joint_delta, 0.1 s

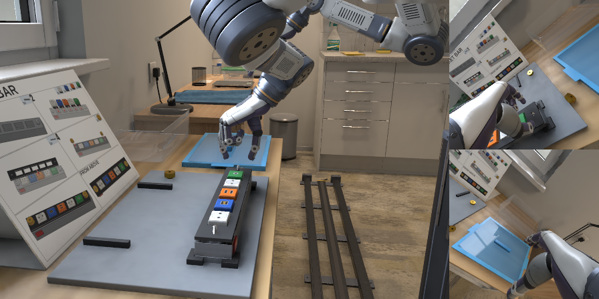R joints -35 23 39 135 46 -75 -8, 309 -410 236, 0 0 -100, 100 0 0, 96, tips 15 -12 123, 21 106 124, 4 106 125, -13 107 122, -28 104 102. L joints 53 9 -111 103 11 -89 111, 364 -59 95, 0 -1 -100, -100 1 0, 25, tips 15 -19 124, 15 -75 126, 6 -43 74, -10 -40 66, -22 -39 59. Torso joints 848. Base. Camera 275 823 368, 13 -95 -28, -99 -14 0

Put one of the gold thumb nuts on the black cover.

R500500500500501501500500 L476415510405506506492488t501494499i500508499m500500499r500500499l500500499 B500500500
